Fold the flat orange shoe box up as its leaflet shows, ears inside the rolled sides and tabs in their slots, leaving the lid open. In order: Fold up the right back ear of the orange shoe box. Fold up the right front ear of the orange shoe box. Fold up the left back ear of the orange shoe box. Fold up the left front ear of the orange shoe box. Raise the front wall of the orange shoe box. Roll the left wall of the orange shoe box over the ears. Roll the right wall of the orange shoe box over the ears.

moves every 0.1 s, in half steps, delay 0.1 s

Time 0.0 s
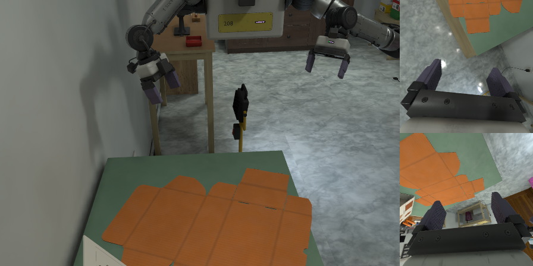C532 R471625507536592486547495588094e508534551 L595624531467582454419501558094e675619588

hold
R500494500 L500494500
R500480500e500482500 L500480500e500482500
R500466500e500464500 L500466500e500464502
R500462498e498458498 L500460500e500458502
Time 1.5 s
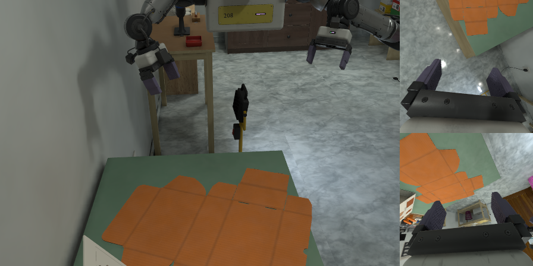C532 R470618507536592486548494588094e507526551 L595616531467582454419501558094e675612588

R495510505503512496500e503512495
R494512507505514497500e504516493
R494516509505518495500e504518491
R490518508506524493500e502520488
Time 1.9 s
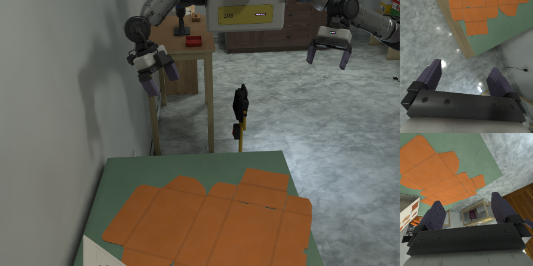C532 R469620508537592485556490582094e508529549 L595616531467582454419501558094e675612588

R488520510506528493500e503526486
R487522512506530493500e502524488
R485524513506534491500e503528486
R483526515506538489500e503534484
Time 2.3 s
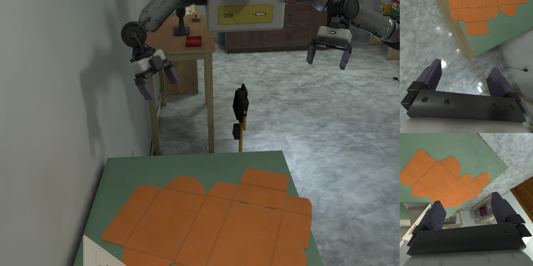C532 R467624510539590481572484568094e508534546 L595616531467582454419501558094e675612588

R478526516508542489500e505538485
R478526516506544491500e505542485
R474526517506546491500e507544485
R472526519504548491500e505546485
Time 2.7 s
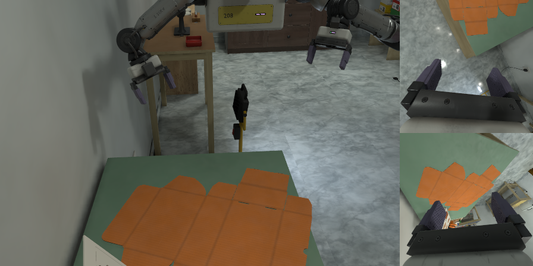C532 R462630514538588473588475542094e509542543 L595616531467582454419501558094e675612588

R468526518502550490500e503552484
R463522519500552490500e505556485
R457518520498552491500e507564485
R452514523495552493500e509568488
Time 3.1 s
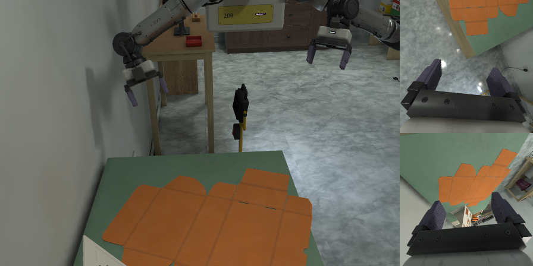C532 R455634518532586460595468508094e510554540 L595616531467582454419501558094e675612588

R450508524493548496500e510570490
R446502526489542502500e506574493
R443492527486532509500e507574495
R443484529484522517500e507576497
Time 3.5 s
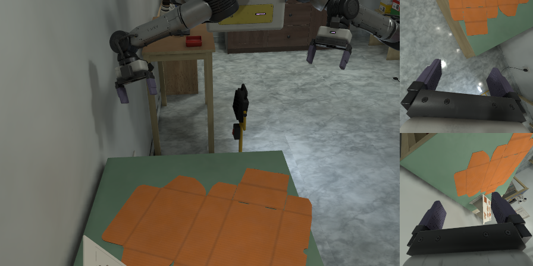C532 R444635523517583447593469481094e512568538 L595617531467582454419501558094e675612588

R444472531484508527500e508576502
R449466530486492536500e505578503
R456458528489478545500e503580507
R464454525493468552500e500574510
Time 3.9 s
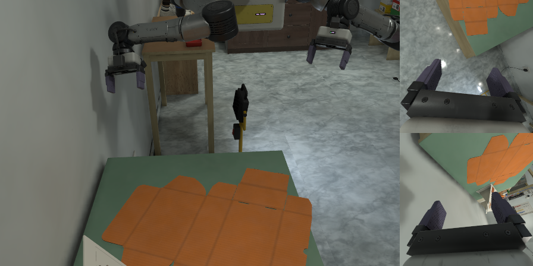C532 R433628529500579439598490486094e513584539 L595616531467582454419501558094e675612588

R473450521498458559500e501570513
R484448519501452564500e501570516
R495448515503446564500e500570518
R504450511505444564500e502570521
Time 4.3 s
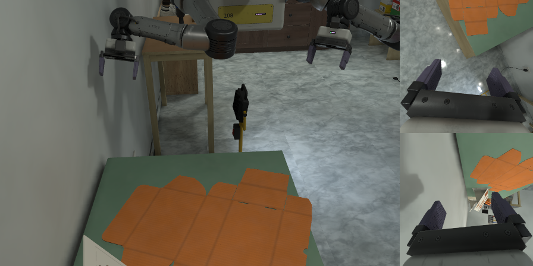C532 R430617534486576436593532518094e513598542 L595616531467582454419501558094e675612588

R511452504509444565500e501570525
R519458498512446562500e500570529
R522466490517450557500e498570530
R520476484522458550500e491570533
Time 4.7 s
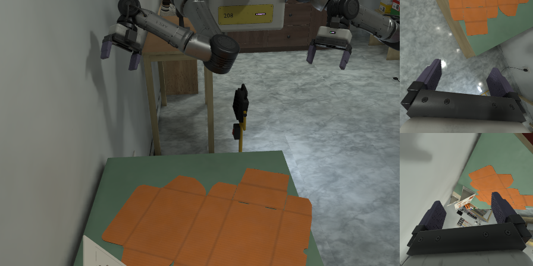C532 R433608533478574436559562552094e513613548 L595616531467582454419501558094e675612588

R513486474528470544500e487570534
R509496465531482539500e482570537
R509504457534494536500e480570539
R508510451534504536500e475568542
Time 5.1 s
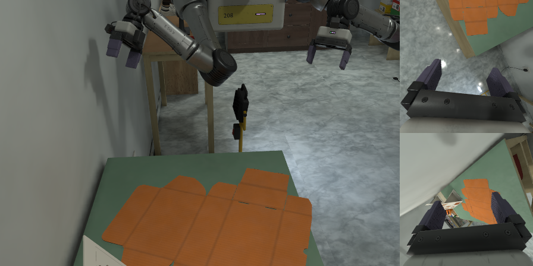C532 R436606527465579449532561573094e510627555 L595616531467582454419501558094e675612588

R513518448533510539500e474568548
R520524445531512545500e473568552
R532530445528510551500e474568556
R546538446524506554500e473566562
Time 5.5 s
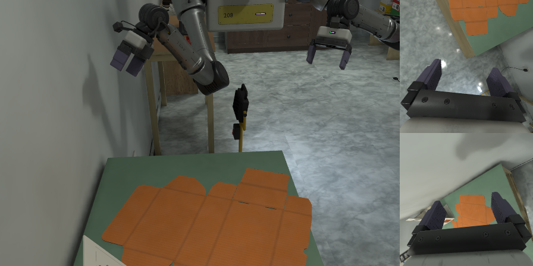C532 R440611515438573471520551584094e505641565 L595616531467582454419501558094e675612588

R560546449521500557500e472562568
R573556454518494561500e473560572
R586566459513488564500e472556576
R601574464507480567500e473554580
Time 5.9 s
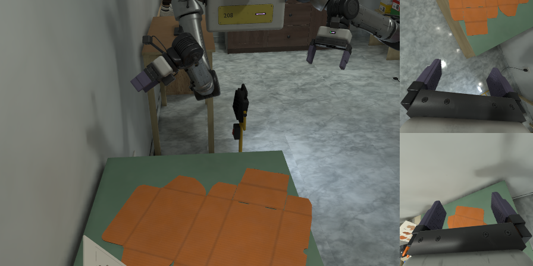C532 R454622506413543477498543590094e499653580 L595616531467582454419501558094e675612588

R615572467490470569500
R622552464468458567500e474540576
R616514461448448555500e480526557
R605476454437440538500e487514534
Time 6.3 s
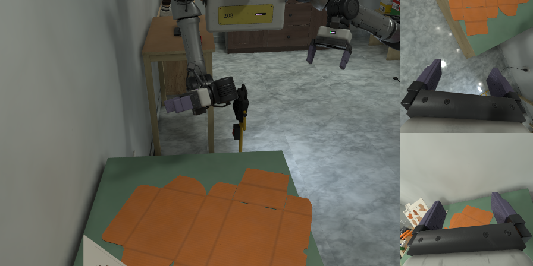C532 R478632498413494451454548575094e495661594 L595616531467582454419501558094e675612588

R596450452434434523500e492508517
R593438454438430512500e495502505
R590434459448426506500e498500500
R591436464456424503500e499498494
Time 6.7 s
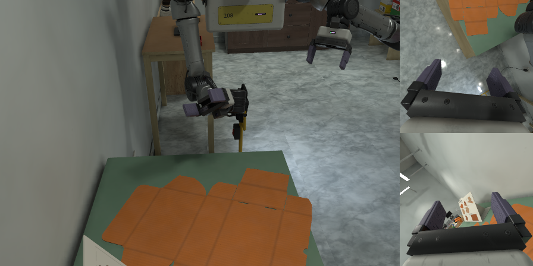C532 R498622489446459426424562521094e494662597 L595616531467582454419501558094e675612588

R592444470467424499500e500498492
R593456474478424498500e500496490
R592468478488424498500e500496490
R590484482500428500500e500496490
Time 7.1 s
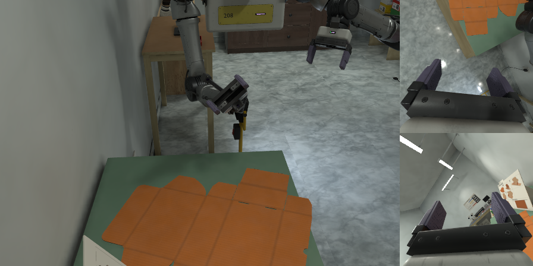C532 R518614483489446417428562469094e494661595 L595616531467582454419501558094e675612588

R587496485510432500500e500496490
R580508488521436498500e500496490
R574522489529442498500e500496490
R563532491535450497500e500496490
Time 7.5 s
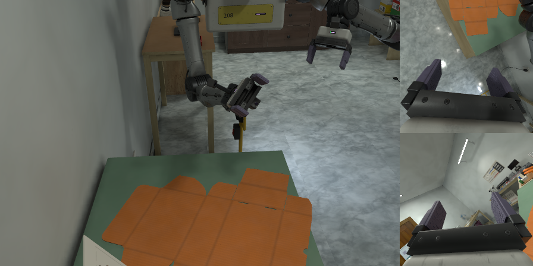C532 R535616481528457414448568449094e494661594 L595616531467582454419501558094e675612588

R553540492543456499500e500496490
R542548494549464500500e500496490
R533554497551472498500e500496492
R523560499553480499500e502496492
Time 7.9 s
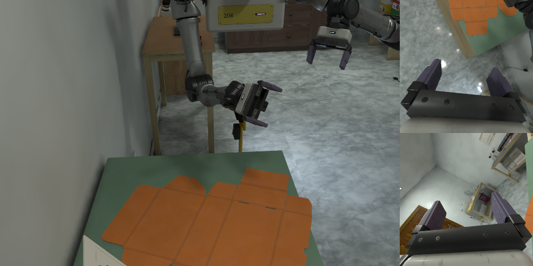C532 R545627480550485415461584462094e494660592 L595616531467582454419501558094e675612588

R514564501557488500500e502496492
R504566503559496500500e502498492
R495564503557502500500e502498492
R487562505555508499500e502496492
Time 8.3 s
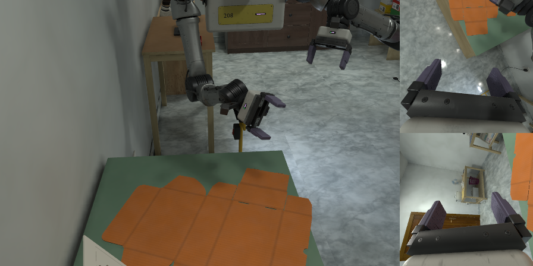C532 R546640480554519418463593497094e495659590 L595616531467582454419501558094e675612588

R480558508555514499500e499496494
R474554509553520499500e499496494
R469552512549524500500e501498494
R467548514547528501500e501498494
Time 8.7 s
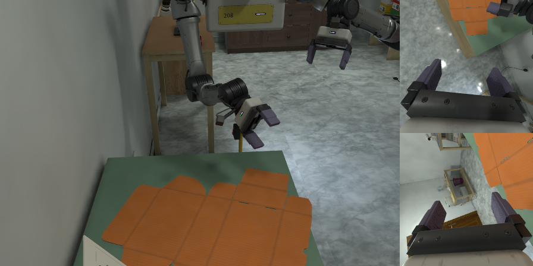C532 R541652482544548424467587536094e495659589 L595616531467582454419501558094e675612588

R464544515543532501500e501498494
R462536517540534502500e501496494
R459532518536534501500e501496494
R459528518535534501500e501498494
